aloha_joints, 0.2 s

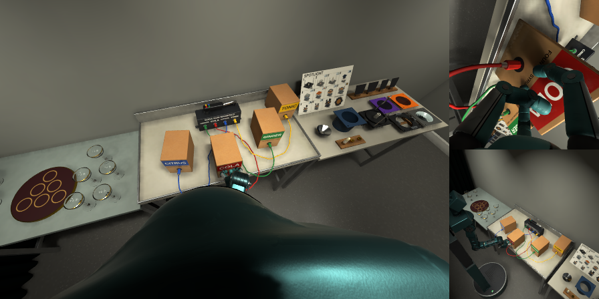R joints 29 -12 115 3 -97 -30, 393 -107 938, 72 2 -69, 69 1 72, 36, tips 0 30 106, 21 12 151, -22 13 151. Torso joints 830. Base. Camera 91 -14 1710, 50 -11 -86, -20 -98 0
[0.508, -0.209, 2.002, 0.058, -1.699, -0.517, 0.25, 0.000, 0.030, 0.106, 0.021, 0.012, 0.151, -0.022, 0.013, 0.151, 0.830, 0.000, 0.000, 0.000]

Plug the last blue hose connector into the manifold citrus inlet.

[0.447, -0.131, 1.923, 0.053, -1.691, -0.459, 0.28, 0.000, 0.030, 0.106, 0.026, 0.015, 0.153, -0.025, 0.015, 0.153, 0.830, 0.000, 0.000, 0.000]
